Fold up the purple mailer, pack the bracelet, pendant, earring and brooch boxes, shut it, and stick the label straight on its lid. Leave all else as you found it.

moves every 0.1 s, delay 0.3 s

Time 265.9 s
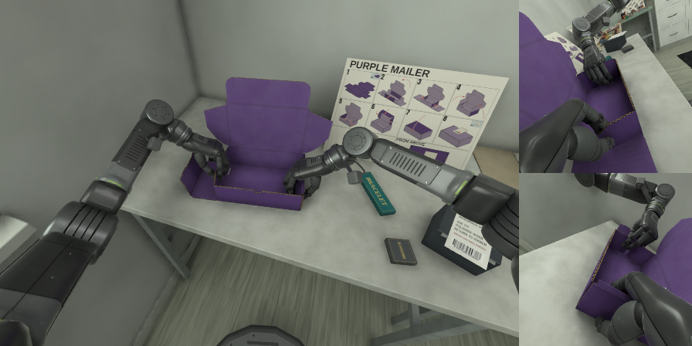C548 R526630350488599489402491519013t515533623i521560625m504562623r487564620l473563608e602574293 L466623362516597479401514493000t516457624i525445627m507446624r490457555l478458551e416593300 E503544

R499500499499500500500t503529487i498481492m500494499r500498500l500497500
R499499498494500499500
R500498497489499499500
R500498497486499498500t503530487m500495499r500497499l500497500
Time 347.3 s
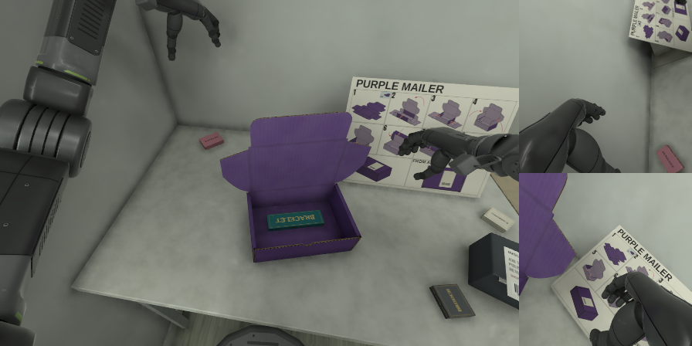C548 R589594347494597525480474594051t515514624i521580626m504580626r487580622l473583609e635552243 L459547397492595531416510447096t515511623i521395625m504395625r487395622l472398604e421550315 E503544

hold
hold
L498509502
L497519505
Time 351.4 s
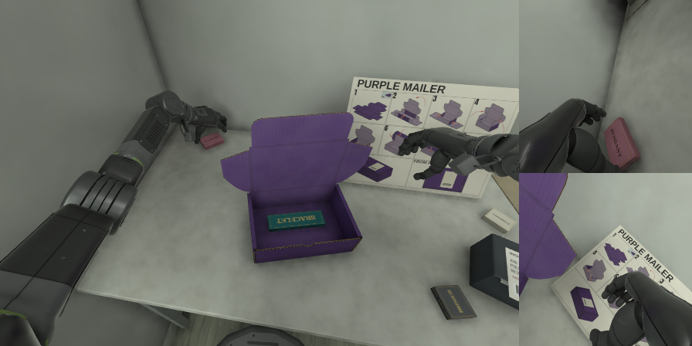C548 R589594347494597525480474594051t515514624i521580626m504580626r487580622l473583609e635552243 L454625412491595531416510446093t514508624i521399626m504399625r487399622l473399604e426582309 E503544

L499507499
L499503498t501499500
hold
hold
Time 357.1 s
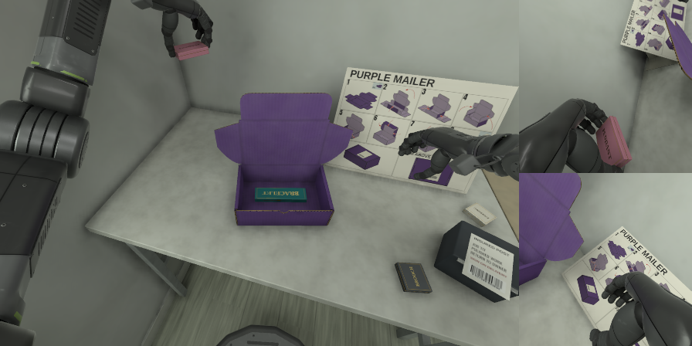C548 R588594347494596526480474594051t515514624i521580626m504580626r487580622l473583609e634552244 L457546397491594532416510446069t511499624i521415625m504414626r488421622l472418609e419550316 E503544

hold
hold
hold
hold
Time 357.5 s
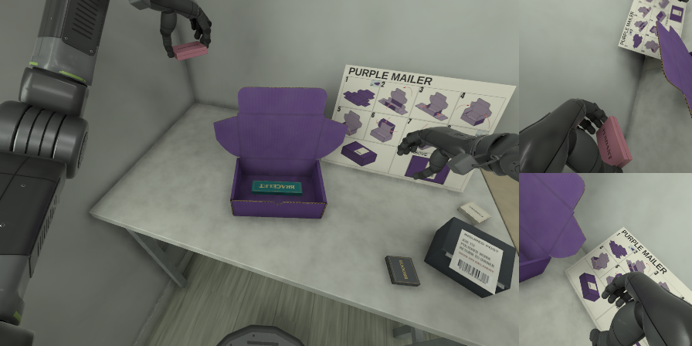C548 R588594347494597526480474594051t515514624i521580626m504580626r487580622l473583609e635552244 L456546397492594532416511446069t512499624i521415625m504415625r488421622l472418609e419550315 E503544

hold
hold
hold
hold
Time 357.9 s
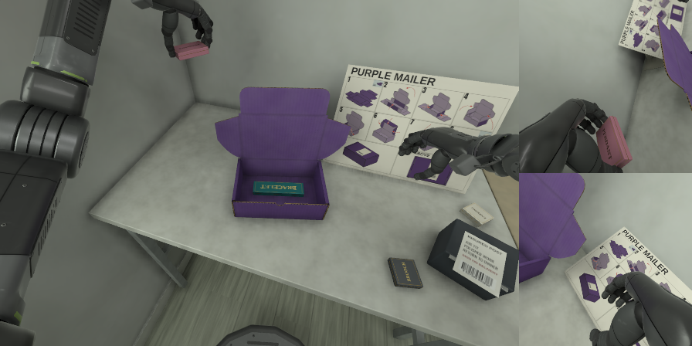C548 R589594347494597526480474594051t515514624i521580626m504580626r487580622l473583609e635552243 L457546397491594532416510446069t512499624i521415625m504415625r488421622l472418609e420550315 E503544

Lt503480500
L500498498
L504498491500501500500
L509498483500502500500
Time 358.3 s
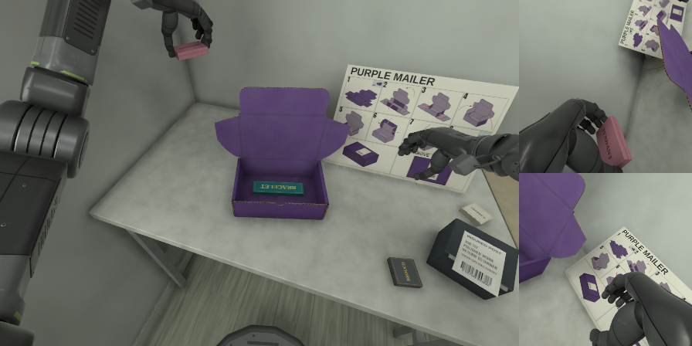C548 R589594347494597525480474594051t515514624i521580626m504580626r487580622l473583609e635552243 L457547397491595531416510446069t512499624i521415625m504415625r488421622l472418609e420550314 E503544

L515497474499503500500
L521496466499504499500
L526495460499504499500
L528496457499505499500
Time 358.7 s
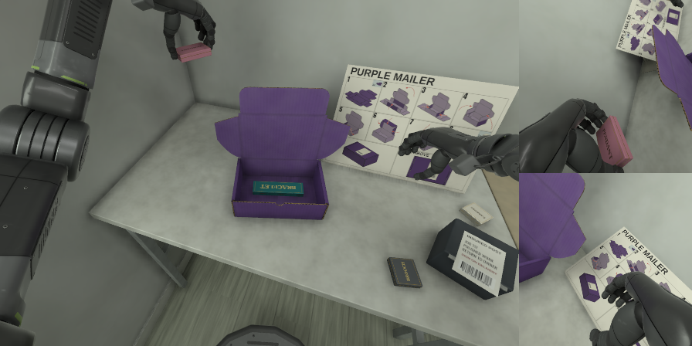C548 R589594347494597525480474594051t515514624i521580626m504580626r487580622l473583609e635552243 L461546391492595531415510448069t513499624i521415625m504415625r488421622l472418609e419553314 E503544

L529496456498505500500
L529496455498505500500
L529496455498505500500
L529497454498506499500t500480500e504501501
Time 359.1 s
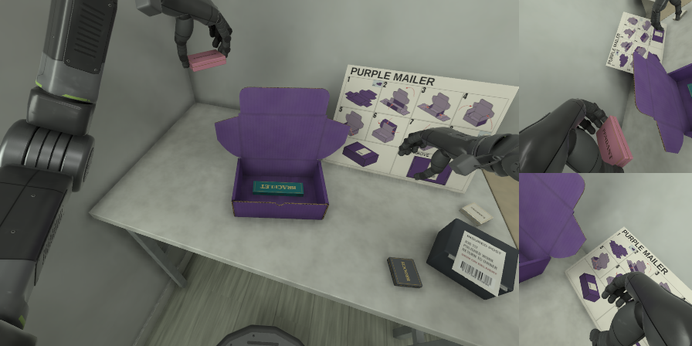C548 R589594347494597525480474594051t515514624i521580626m504580626r487580622l473583609e635552243 L473545374495595531412510454069t513499624i521415625m504415625r488421622l472418609e419558314 E503544

L528501456498506499500e499499500
L527508458498506499500e501503500
L525519462498507499500
L523531467498509499500
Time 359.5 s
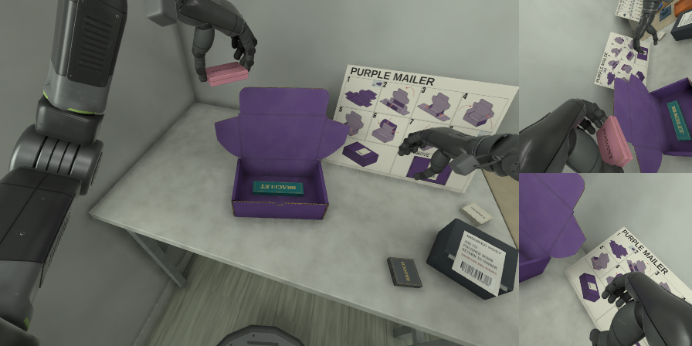C548 R589594347494597525480474594051t515514624i521580626m504580626r487580622l473583609e635552243 L485544356497596529409510461069t513499624i521415625m504415625r488421622l472418609e420559314 E503544

L518541475497509499500
L512546483497508499500
L508549488498508500500
L507551491498509500500
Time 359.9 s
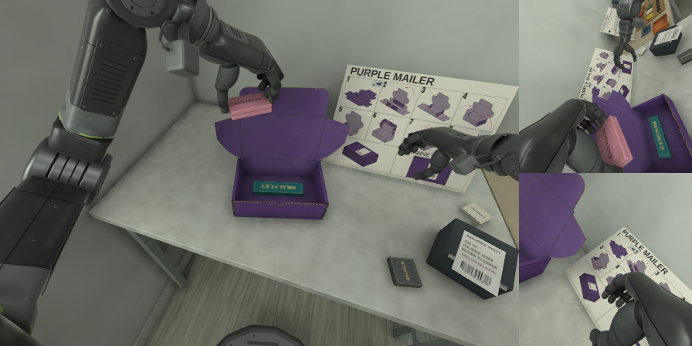C548 R589594347494597525480474594051t515514624i521580626m504580626r487580622l473583609e635552243 L495556342501596527405510471069t513499624i521415625m504415625r488421622l472418609e421569313 E503544

L506551496498510499500
L504552500497511499500
L502548506497512499500
L500544510497513499500
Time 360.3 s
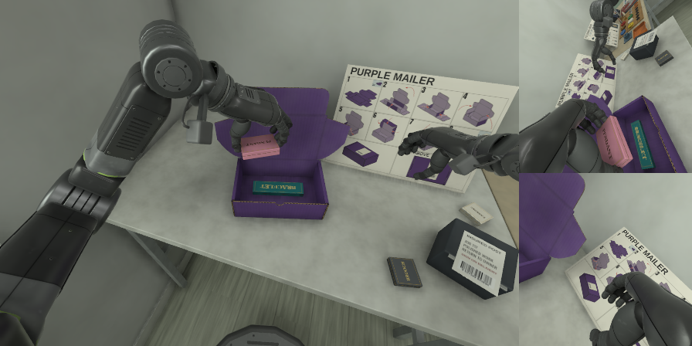C548 R589594347494597525480474594051t515514624i521580626m504580626r487580622l473583609e635552243 L499578339505597523402509483069t513499624i521415625m504415625r488421622l472418609e418584307 E503544

L499535510498511499500
L499525507499508499500
L499513503499504499500
hold
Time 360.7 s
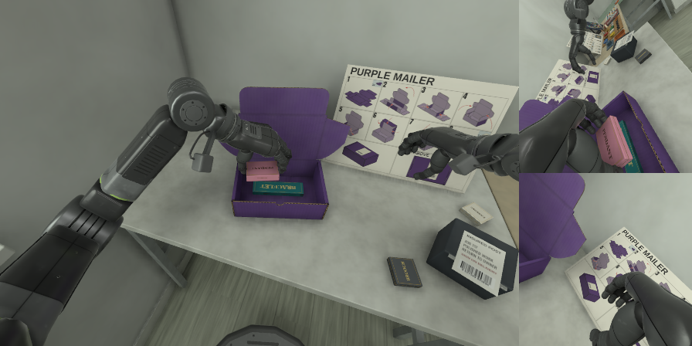C548 R589594347494597525480474594051t515514624i521580626m504580626r487580622l473583609e635552243 L500596342510598518400510500069t513499624i521415625m504415625r488421622l472418609e417593301 E503544

hold
hold
L499509499
L499520499
L499531498
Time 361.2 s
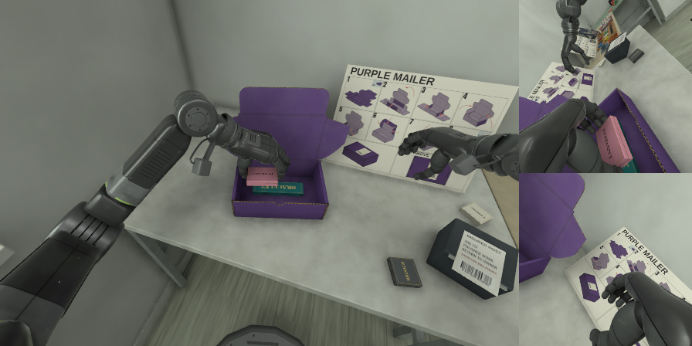C548 R589594347494597525480474594051t515514624i521580626m504580626r487580622l473583609e635552243 L500600343511598517401511503069t513499624i521415625m504415625r488421622l472418609e417594300 E503544

L499534498
L499534498
L499529498
L499526498
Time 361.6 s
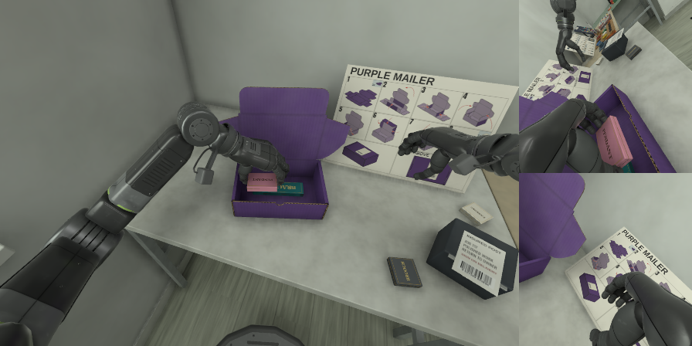C548 R589594347494597525480474594051t515514624i521580626m504580626r487580622l473583609e635552243 L500610343511598517401511503069t513499624i521415625m504415625r488421622l472418609e416599296 E503544

L499523499
L499518500
L499514500
L499509501
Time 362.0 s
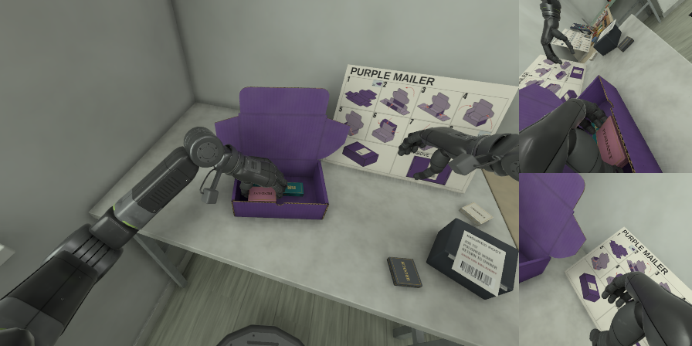C548 R589594347494597525480474594051t515514624i521580626m504580626r487580622l473583609e635552243 L500622342511598517401511503069t513499624i521415625m504415625r488421622l472418609e415604292 E503544

L500505502
L500502504
L500502505
L499501504
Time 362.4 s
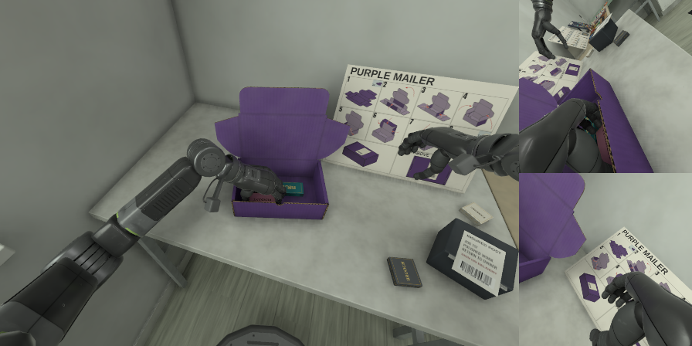C548 R589594347494597525480474594051t515514624i521580626m504580626r487580622l473583609e635552243 L500628343511598517401511503069t513499624i521415625m504415625r488421622l472418609e415605291 E503544

hold
hold
hold
Lt500490501i500506500m500504500
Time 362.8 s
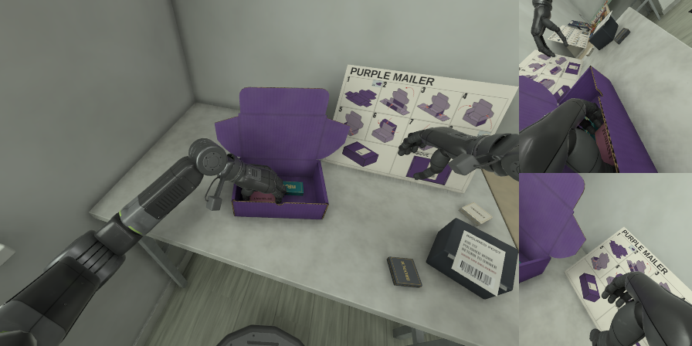C548 R589594347494597526480474594051t515514624i521580626m504580626r487580622l473583609e635552243 L500628345511598517401511503069t513499624i521415625m504415625r488421622l472418609e416605291 E503544

Lt501500500i500501500m500501500
Lt500501500i500499500m500499500r500499500l500499500
Lt500501500i500498500m500498500r500498500l500498500
Lt500501500i500498500m500498500r500497500l500497500
Lt500502500i500497500m500497500r500496500l500497500
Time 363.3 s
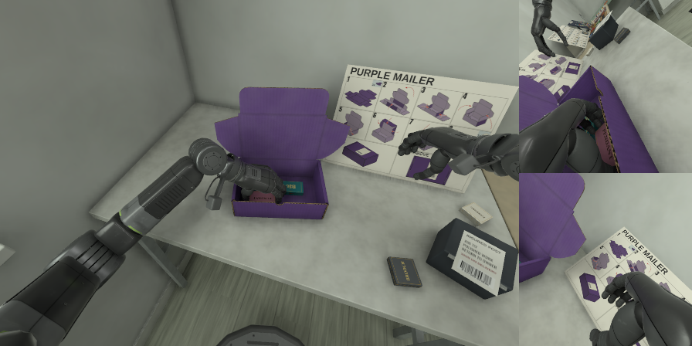C548 R589594347494597525480474594051t515514624i521580626m504580626r487580622l473583609e635552243 L500628345511598517401510503073t513502624i522414625m504414625r488420622l472418609e416605291 E503544

Lt501505500i500491500m500491500r500490500l501494500
Lt502505500r500486500l500491498
Lt502502500i499495500l500492498
Lt501499500l500494498
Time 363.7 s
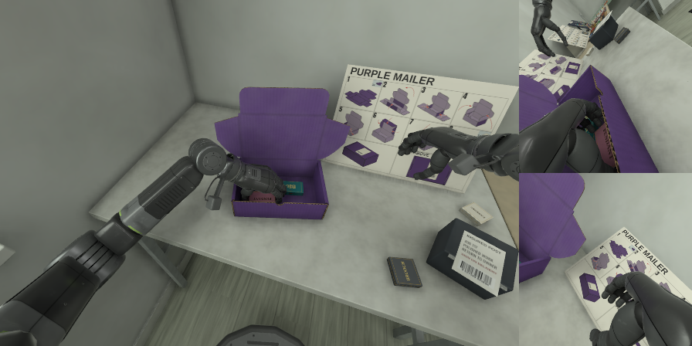C548 R589594347494597525480474594051t515514624i521580626m504580626r487580622l473583609e635552243 L500629345511598517401511503081t513505624i522409625m504409626r487414622l473413609e416605291 E503544

Ll500496499
hold
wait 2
L499495499t501499501
L499487499
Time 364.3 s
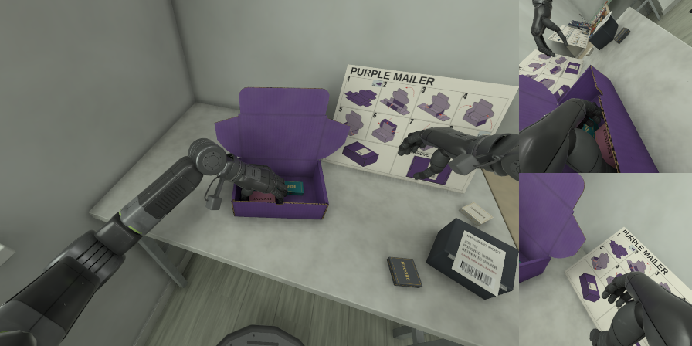C548 R589594347494597525480474594051t515514624i521580626m504580626r487580622l473583609e635552243 L500628345511598517401511503088t514506624i521404625m504404625r487404622l473405607e416605291 E503544

L499479500t500498500
L500475500t500497500
L499470499
L499462499
L495459497
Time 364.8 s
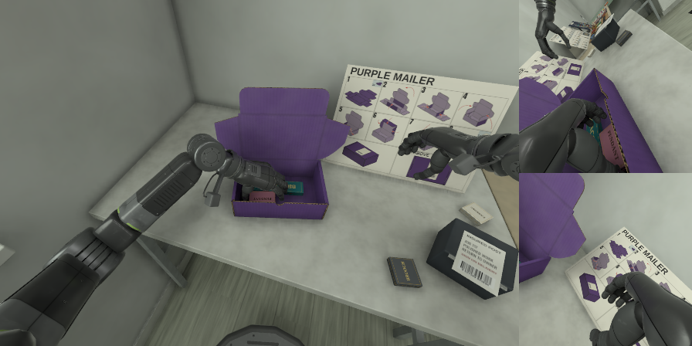C548 R589594347494597525480474594051t515514624i521580626m504580626r487580622l473583609e635552243 L500623345511598517401511503086t515504625i521404625m504404625r487404622l473405607e416602293 E503544

L489459493
L484465491
L484473491
L488484493
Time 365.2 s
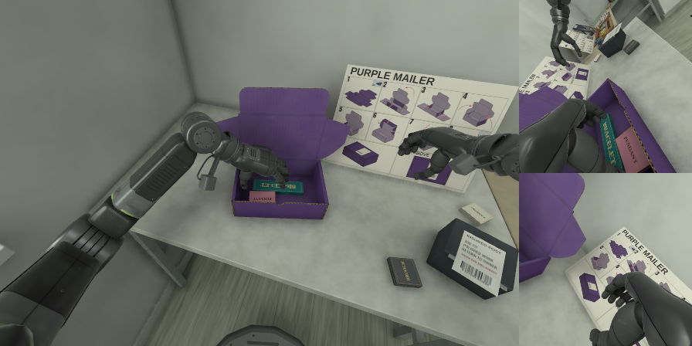C548 R589594347494597525480474594051t515514624i521580626m504580626r487580622l473583609e635552243 L499608344511598517401511503084t515503625i521404625m504404625r487404622l473405607e415596298 E503544

L494493496
hold
hold
hold
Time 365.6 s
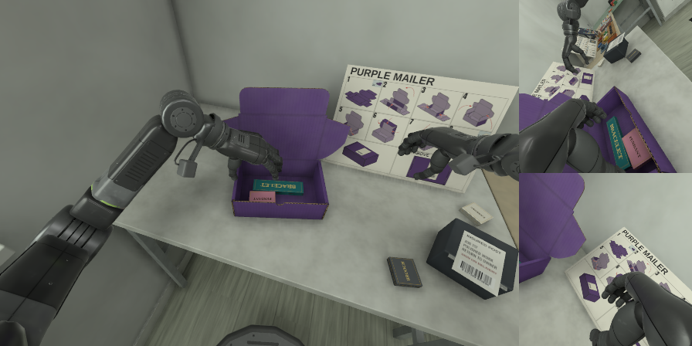C548 R589594347494597525480474594051t515514624i521580626m504580626r487580622l473583609e635552243 L494598341511598517401511503084t515503625i521404625m504404625r487404622l473405607e412594298 E503544

B499499500
B491496500
B478489501
B467483501
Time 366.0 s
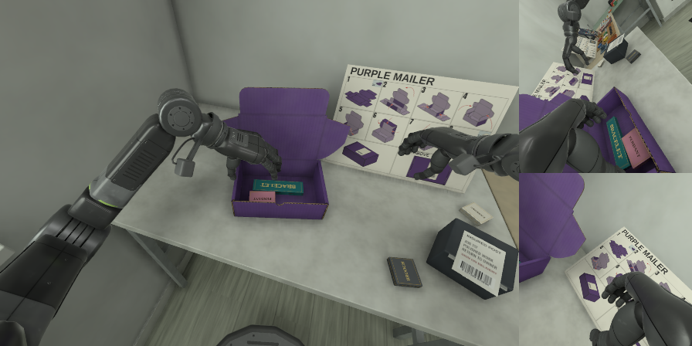C548 R589594347494597525480474594051t515514624i521580626m504580626r487580622l473583609e635552243 L494598341511598517401511503084t515503625i521404625m504404625r487404622l473405607e412593298 E503544

B463481501
B468484500
B482491500
hold
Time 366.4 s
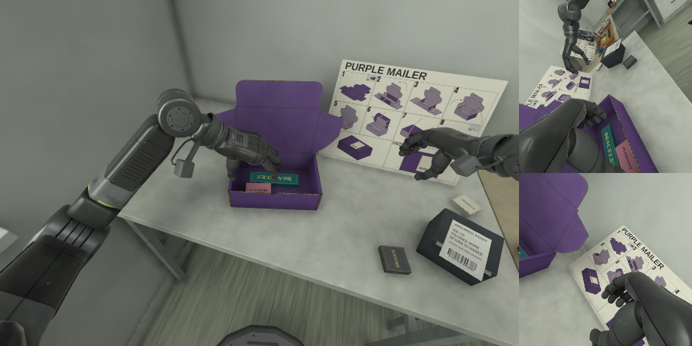C548 R589594346494596526480474594051t515514624i521580626m504580626r487580622l473583609e635552242 L494598340511598517401511503084t515503625i521404625m504404625r487404622l473405607e412593298 E503544

L495503509499500500500
hold
hold
L502497494
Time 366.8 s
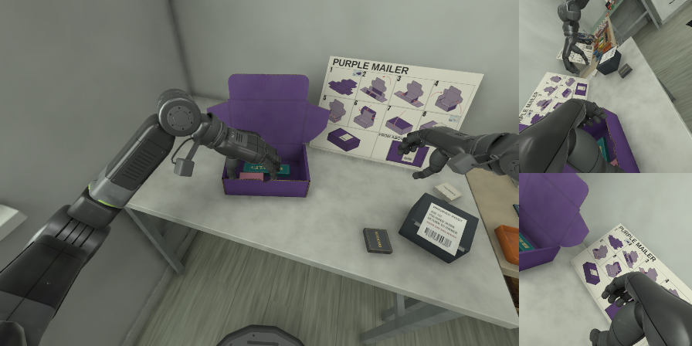C548 R588594347494597525480474594051t515514624i521580626m504580626r487580622l473583609e635552244 L493599342511598517401511503084t515503625i521404625m504404625r487404622l473405607e411593299 E503544

hold
hold
hold
hold
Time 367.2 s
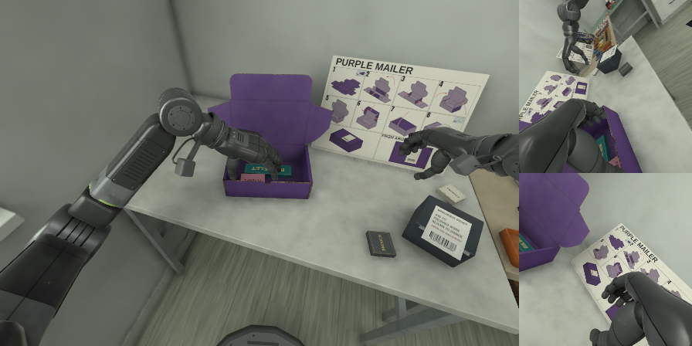C548 R589594347494596526480474594051t515514624i521580626m504580626r487580622l473583609e635552243 L494598341510598517401510503084t515503625i521404625m504404625r487404622l473405607e412593299 E503544

hold
R509500500499499500500t500497500i500503500m500503499r500503500l500502500 L494493502501497499500
R520502501497498499500t500492500i500508500m500508499r500508500l500508499 L487486506502493497500
R532505503496497498500t500488500i500512500m500512500r500512500l500510498 L478478511502489495500
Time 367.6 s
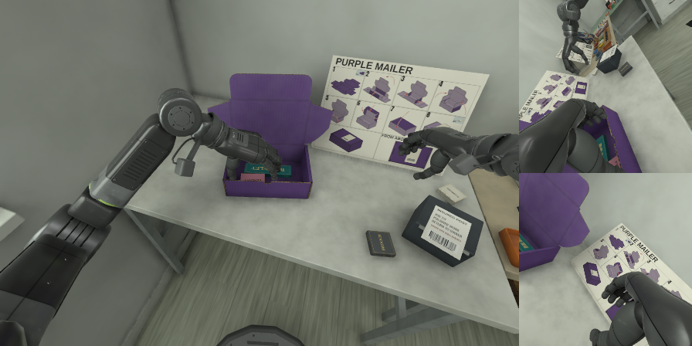C548 R589594347494597525480474594051t515514624i521580626m504580626r487580622l473583609e635552243 L494598341511598517401510503084t515503625i521404625m504404625r487404622l473405607e412593298 E503544

R540507504495495498500 L473474514503486493500
R547508505494495498500 L470470516503484492500
R550508506493495497500l500502500 L468469517503484492500
R551509506493494497500 L467467518504483493500
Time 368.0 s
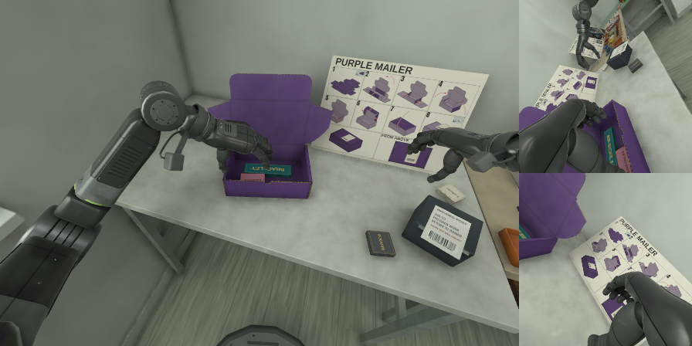C548 R601597348495598520475480595073t515503624i521591626m504591626r487592622l473593608e635552242 L486590346514597522402517489084t515503625i521404625m504404625r487404622l473405607e406592297 E503544

R551509506493494497500 L467467518504483493500
R551509506493494497500 L467467517504483492500
R549509505493495497500 L466467517504482492500
R539512504495496498500e493503524 L466468518504482492500
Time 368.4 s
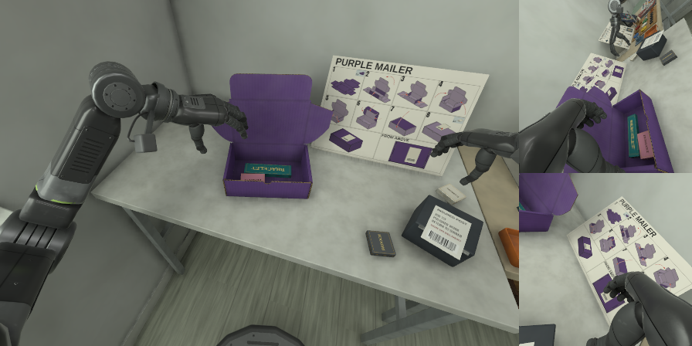C548 R623601350497600509467490594076t515501624i521592626m504592626r487593622l473593608e634553247 L474577354518594530410528467084t515503625i521404625m504404625r487404622l473405607e399588294 E503544

R528515502496497498500e494502521 L467467518504483492500
R515518501 L467467517504483492500
R505519500 L468468517504483492500
R500511499500500499500 L467466517504482493500
